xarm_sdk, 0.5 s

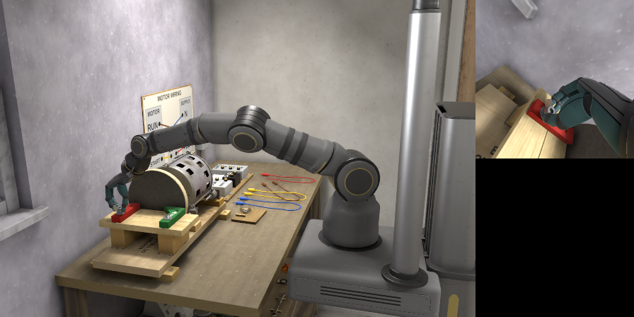R 698 2 156, -1 -5 -100, 99 -11 0, 12, tips 13 26 104, 18 52 104, 3 50 105. Base. Camera -3 1042 612, 30 -92 -26, -95 -31 -2
arm.set_servo_cartesian([697.9, 2.2, 155.9, -180.0, 2.9, 83.9])
arm.set_gripper_position(129)
arm.move_thumb(12.5, 26.5, 104.5)
arm.move_index(17.9, 52.4, 104.1)
arm.move_middle(3.5, 50.2, 104.8)
base.move(0.0, 0.0, 0.0)

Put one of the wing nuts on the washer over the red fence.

arm.set_servo_cartesian([697.8, 2.2, 155.4, -179.9, 2.9, 84.0])
arm.set_gripper_position(371)
arm.move_thumb(12.4, 15.6, 104.6)
arm.move_index(17.9, 63.2, 104.9)
arm.move_middle(3.5, 62.5, 104.8)
base.move(0.0, 0.2, 0.0)
